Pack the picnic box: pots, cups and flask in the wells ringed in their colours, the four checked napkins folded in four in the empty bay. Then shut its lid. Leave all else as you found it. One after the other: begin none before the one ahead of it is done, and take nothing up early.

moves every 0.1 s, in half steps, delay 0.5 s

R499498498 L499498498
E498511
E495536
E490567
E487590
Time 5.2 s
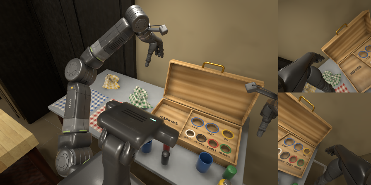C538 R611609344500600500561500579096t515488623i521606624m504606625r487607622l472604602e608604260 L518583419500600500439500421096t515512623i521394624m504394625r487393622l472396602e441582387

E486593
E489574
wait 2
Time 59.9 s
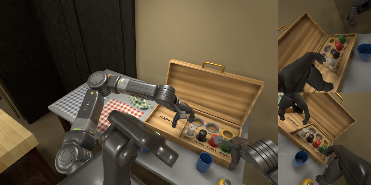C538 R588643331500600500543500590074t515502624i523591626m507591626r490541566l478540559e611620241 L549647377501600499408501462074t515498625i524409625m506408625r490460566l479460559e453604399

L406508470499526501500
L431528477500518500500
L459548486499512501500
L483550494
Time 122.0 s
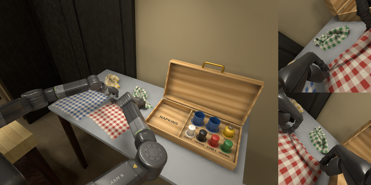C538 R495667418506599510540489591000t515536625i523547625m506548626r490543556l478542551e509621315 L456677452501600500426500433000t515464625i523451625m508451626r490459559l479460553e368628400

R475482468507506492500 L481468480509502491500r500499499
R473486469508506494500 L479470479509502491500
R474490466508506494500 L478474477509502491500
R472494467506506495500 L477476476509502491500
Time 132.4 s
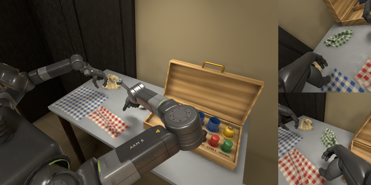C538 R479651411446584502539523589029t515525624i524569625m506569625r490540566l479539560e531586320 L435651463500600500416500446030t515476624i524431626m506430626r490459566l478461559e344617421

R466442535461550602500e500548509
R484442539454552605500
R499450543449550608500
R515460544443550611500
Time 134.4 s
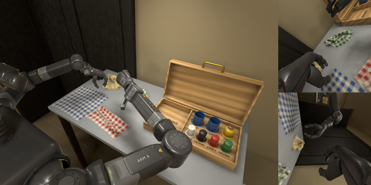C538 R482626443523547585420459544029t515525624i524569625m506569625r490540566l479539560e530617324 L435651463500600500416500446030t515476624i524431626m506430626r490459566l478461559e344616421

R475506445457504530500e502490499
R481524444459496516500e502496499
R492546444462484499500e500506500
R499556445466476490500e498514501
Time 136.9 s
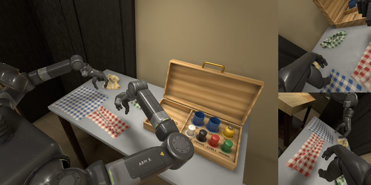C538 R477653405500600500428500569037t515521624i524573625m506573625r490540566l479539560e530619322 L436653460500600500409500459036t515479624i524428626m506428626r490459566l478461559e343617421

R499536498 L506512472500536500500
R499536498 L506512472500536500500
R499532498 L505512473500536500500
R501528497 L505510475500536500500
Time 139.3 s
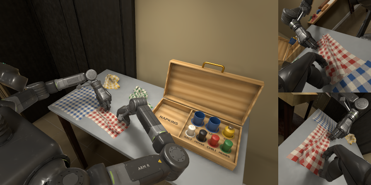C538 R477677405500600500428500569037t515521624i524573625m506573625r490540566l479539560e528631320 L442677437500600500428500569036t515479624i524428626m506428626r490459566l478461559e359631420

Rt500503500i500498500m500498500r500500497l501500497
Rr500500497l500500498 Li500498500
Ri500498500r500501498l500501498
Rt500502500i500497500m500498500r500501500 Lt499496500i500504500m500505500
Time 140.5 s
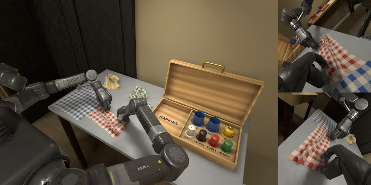C538 R477677405500600500428499569015t516535622i523567625m506564623r490541560l479540554e528632320 L442677436501600500428500569031t515476624i524430625m507430626r490459566l478461559e360631420

Rt500503499 Lt500496500
Rm500498500 Lt500496500
Rt500503500i499495499m500498500 Lt500496500
Rm500498500 Lt501497500i499499500
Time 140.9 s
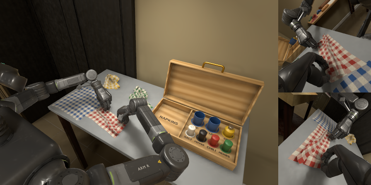C538 R477677405500600500428499569007t516540621i523563624m506560623r490543557l478541552e528632320 L442677436501600500428501569023t515472624i524433626m506435625r490459566l478461559e360631420

Rm499497499 Lt501496500
Rt500504499i500496499
Rm500496499 Lt501497500i500499500
Lt500497500
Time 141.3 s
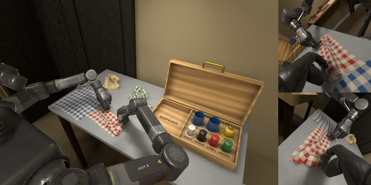C538 R477677405500600500428500569001t516542621i523559624m506558623r490543556l478542551e528632320 L442677437500600500428500569019t514468624i524433625m506433625r490459566l478461559e359631420

Lt500497500
Rt500505499 Lt500497500i500499500
Ri499496500 Lt500497500
Rt500505498i499496499 Lt501497500
Rt500506498i499495499m499496499 Lt501497500i500499500
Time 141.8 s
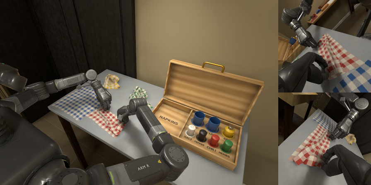C538 R477677405500600500428500569000t516542621i523557624m506557624r490543556l478542551e528632320 L442677437500600500428500569016t515464624i523432625m506433625r490459566l478461559e359631420

Rm499495499 Lt501496500
hold
Lt500495500i500499500
Rt500507498i499495499 Lt500495500
Lt501497500
Rt500508497m500495498 Lt501495498i500503500m500503500r500500499l500500499
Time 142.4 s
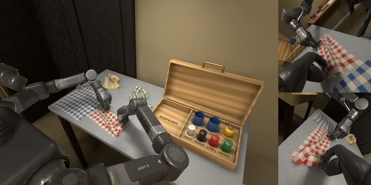C538 R477677405500600500428500569000t516542622i523557624m506557624r490543556l478542551e528632320 L442677437500600500428500569013t514460624i524431625m506433625r490459566l478461559e359631420

Ri500494498 Lt502491495i499506499m500506498r500500497l501500497
Lt502489495i499507499m500507498
Lm500504498r500500497l501499497
Lr500500497l501499497
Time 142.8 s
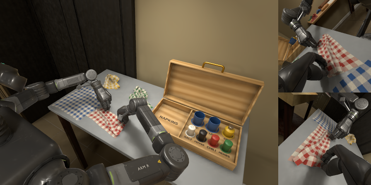C538 R477677405500600500428500569000t516542622i523557625m506556624r490543556l478542551e528632320 L442677437500600500428500569010t514456625i524429625m506433625r490459566l478461559e359631420

hold
Lr500500497l500500498
Li500504499l500500498
Lr500499497l500500498
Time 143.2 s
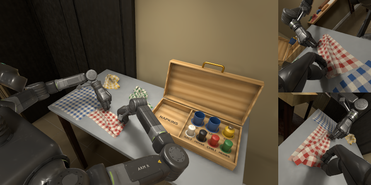C538 R477677405500600500428499569000t516542622i524556625m506556625r490543556l478542551e528632320 L442677436501600500428500569000t516448621i523433624m506438624r490459563l479461557e360631420

R500498496 L497498499l500499498
R499488494 L495488498e496488504
R496472493 L493474495r499499498
R494458492e508476503 L492458493l500499499
R493452490 L492452488
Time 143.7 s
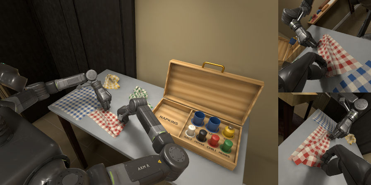C538 R477677405500600500428499569000t516541622i524556625m506556625r490543556l478542551e528632320 L442677436501600500428501569000t516447621i523433624m506439623r490459559l479460554e359631420

R492452488 L492450488m500501500r500499499
R490452489 L492452488
R490454489 L490454489
R489454487 L489452487
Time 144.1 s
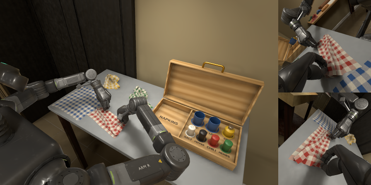C538 R477675405500600500428500569000t516541622i524556625m506556625r490543556l478542551e529630320 L441675437500600500428500569000t516447621i523434624m506439623r490458557l479459552e358629420

R488452486 L488454486m500501500
R488454484 L488454484
R488456484 L488454484
R488456484 L486454485t500496498
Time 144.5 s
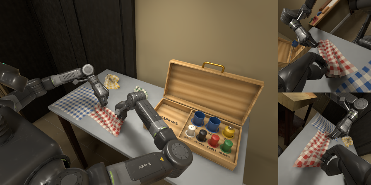C538 R475665403500600500428500569000t516541622i524556625m506556625r490543556l478542551e530626320 L440665434500600500428500569000t516447621i523434624m506439623r490457556l478458551e356626421

R486456485 L486456485e490480503
R486454485 L487456482e490478503
R485454483 L487456482e490478503
R487454482 L487456482
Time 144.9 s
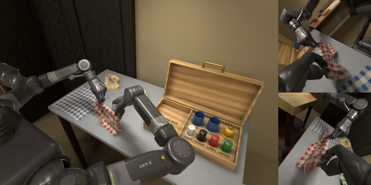C538 R473656401500600500428500569000t516541622i524556625m506556625r490543556l478542551e531622320 L437656432500600500428500569000t516447621i523434624m506439623r490457556l478458551e353622422

R487458482 L486456485
R488464486e503476501 L489464487
R491474491 L492474488
R496484493 L496484493
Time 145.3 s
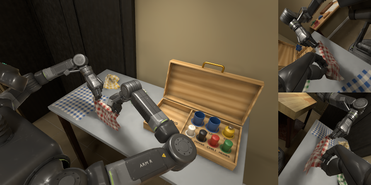C538 R470647398500600500428500569000t516541622i524556625m506556625r490543556l478542551e532617321 L435647429500600500428500569000t516447621i523434624m506439623r490457556l478458551e350618422

R498494496 L498492496
hold
hold
hold
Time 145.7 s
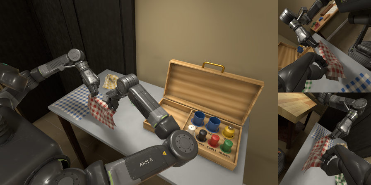C538 R467638395500600500428500569000t516541622i524556625m506556625r490543556l478542551e532613321 L432638426500600500428500569000t516446621i523434624m506439623r490457556l478458551e348615422

hold
hold
hold
hold
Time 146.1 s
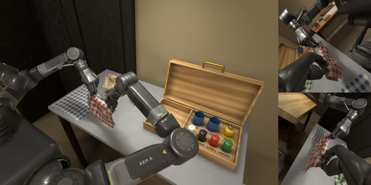C538 R467636394500600500428500569000t516541622i524556625m506556625r490543556l478542551e532611322 L431637426500600500428500569000t516446621i523434624m506439623r490457556l478458551e348614422

hold
hold
hold
R500500491500498500500 L496500488500498500500
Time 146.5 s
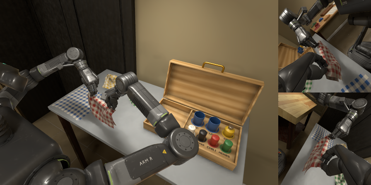C538 R467636394500600500428500569000t516541622i524556625m506556625r490543556l478542551e532611322 L431637425500600500428500569000t516446621i523434624m506439623r490457556l478458551e348614422

R499504485500494500500 L494504479500494500500
R498508479500490500500 L489506470500490500500
R497510475500486500500 L487508464500488500500
R496510473500486500500 L485510461500486500500
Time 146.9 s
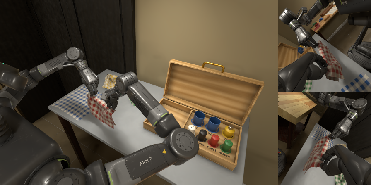C538 R467637394500600500428500569000t516541622i524556625m506556625r490543556l478542551e532611322 L431637426500600500428500569000t516446621i523434624m506439623r490457556l478458551e348614422

R496510473500486500500 L485510461500486500500
R497510475500486500500 L487510460500486500500
R498514479500486500500 L489510463500486500500
R504520489500488500500 L495518476500488500500
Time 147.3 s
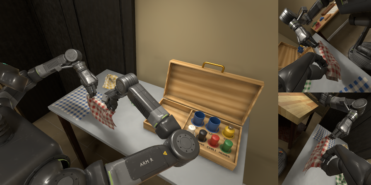C538 R467638392500600500425500566000t516541622i524556625m506556625r490543556l478542551e533612320 L430638422500600500425500566000t516446621i523434624m506439623r490457556l478458551e345615421

R511526504500492500500 L500526491500492500500
R514530515 L510530506
R515530522 L513528518
R516528523 L515528522
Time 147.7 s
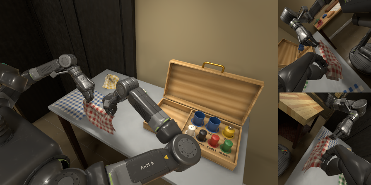C538 R466640387500600500419500558000t516541622i524556625m506556625r490543556l478542551e534615318 L427640414500600500419500558000t516446621i523434624m506439623r490457556l478458551e338616419

R515528522 L515526522500500500500
R515526522 L515526522e515508504
R516524523 L516526523e513502505
R516524523 L517526525e515506504
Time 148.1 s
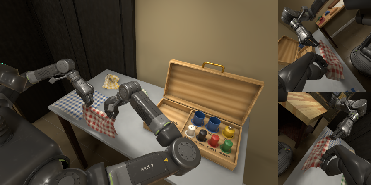C538 R467646387500600500415500553000t516541622i524556625m506556625r490543556l478542551e534618317 L427645412500600500415500553000t516446621i523434624m506439623r490457556l478458551e335618418

R516524523 L517524525
R517524525 L516524523
R517524525 L517524525
R516524523 L517524525
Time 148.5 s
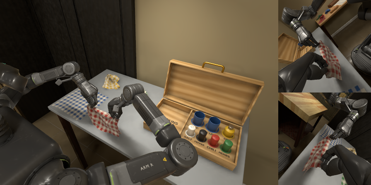C538 R471652393500600500415500553000t516541622i524556625m506556625r490543556l478542551e532621318 L430652417500600500415500553000t516446621i523434624m506439623r490457556l478458551e338621418

R516524523 L517524525
R517524525 L516524523
R517524525 L516524523
R516524523 L517524525
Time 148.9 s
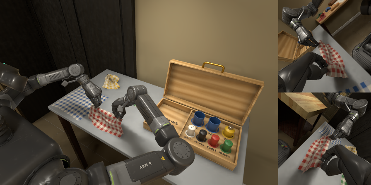C538 R474657398500600500415500553000t516541622i524556625m506556625r490543556l478542551e531623320 L434657423500600500415500553000t516446621i523434624m506439623r490457556l478458551e342622419

R518524522 L517524525
R517524525 L517524525
R517524525e489502519 L517524525
R517522525 L517522525
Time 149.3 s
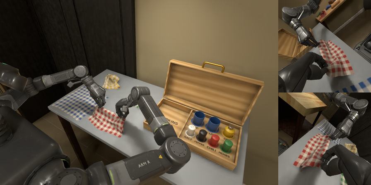C538 R478663404500600500415500553000t516541622i524556625m506556625r490543556l478542551e528626323 L437663429500600500415500553000t516446621i523434624m506439623r490457556l478458551e347625420

R517520525 L517522525
R516520523 L516520523
R515520522 L513520522
R512516514 L510516515
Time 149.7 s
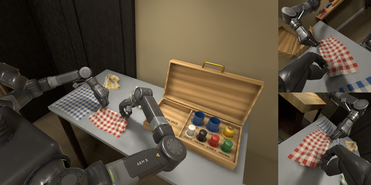C538 R481668409500600500415500553000t516541622i524556625m506556625r490543556l478542551e526628326 L441668434500600500415500553000t516446621i523434624m506439623r490457556l478458551e352627420

R506510508 L506510508
R504508504 L504508504
R504506503 L504508503
R503504501 L503506501
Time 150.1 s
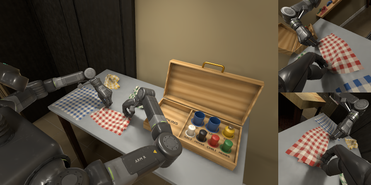C538 R485674415500600500415500553000t516541622i524556625m506556625r490543556l478542551e523629330 L445674440500600500415500553000t516446621i523434624m506439624r490457556l478458551e358629421

L500504500
hold
hold
R501502497t500506498i499496498m500497498l500499501 L498504501t500499500r500500501l500500501
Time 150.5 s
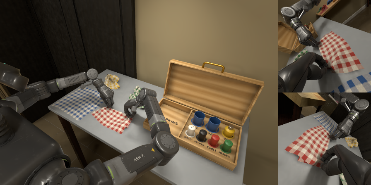C538 R486677418500600500415500553000t516541622i524556625m506555625r490543556l478542551e521630332 L446677443500600500415500553000t516447621i524434624m506439624r490457556l478458551e361630421

R504502496t499496500i499504500m500504500r500499502l501498502 L495504503t500512503i500499501m500496501r500501504l501501503
R506502495t499485502i500512501m500513501r500498507l500499505 Lt500522503i500495501m500491501r500502508l501502507
R506502495t499481502i500514501m500515501r500498509l501498505 L492504502t499527503i500494501m500490502r500501505l500502505
R504502496t499484502i500514501 L492504502t499521501i500494501
R504502494t499489501i500511500r500500504l500500502 L492504502i500495501r500500502l500500502
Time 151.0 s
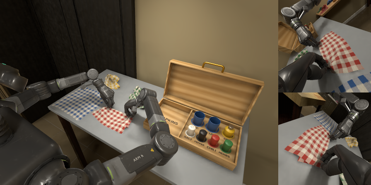C538 R487677418500600500415500553000t516541622i524556625m506555624r490543556l478542551e521630332 L447677443500600500415500553000t516447621i524435624m506439624r490457556l478458551e362630420

R505502493t500491500i500508500l500500502 L494504501i500496501m500499500
R507504492t500492500i500506500 L494506501r500500502
R508504494t500493500i500503500l501499502 L494506501i500498501r500500502l501500501
R505502493t500497501i500503500 L492506502
